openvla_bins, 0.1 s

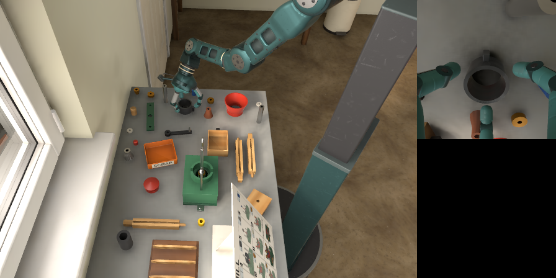R -97 -148 1408, -2 63 78, 63 -59 50, 76, tips 0 -46 153, 40 23 152, -40 23 153. Base. Camera 1042, 3 -63 -78

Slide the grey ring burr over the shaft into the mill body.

128 128 128 128 128 128 116 128 130 128 126 127 128 130 127 128 128 128 128
